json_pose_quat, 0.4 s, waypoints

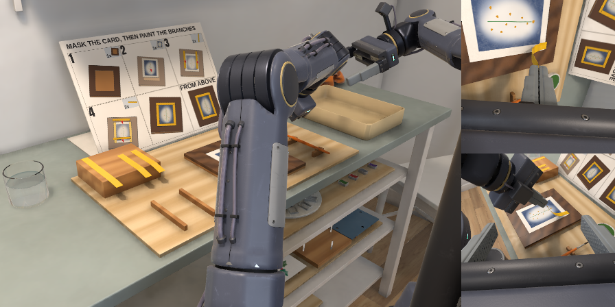R 529 -260 222, 11 91 -41, 99 -12 0, 110. L 557 -97 122, 58 20 -79, 74 26 62, 0. Base. Camera -265 373 506, 81 -37 -45, -41 -91 3
{"right": {"position": [0.529, -0.260, 0.222], "rotation": [0.360, -0.629, -0.555, -0.408], "gripper": 0.110}, "left": {"position": [0.557, -0.097, 0.122], "rotation": [0.191, 0.548, 0.770, 0.265], "gripper": 0.000}, "base": [0.000, 0.000, 0.000]}

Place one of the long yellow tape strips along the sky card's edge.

{"left": {"position": [0.517, -0.111, 0.067], "rotation": [0.190, 0.548, 0.770, 0.264]}}
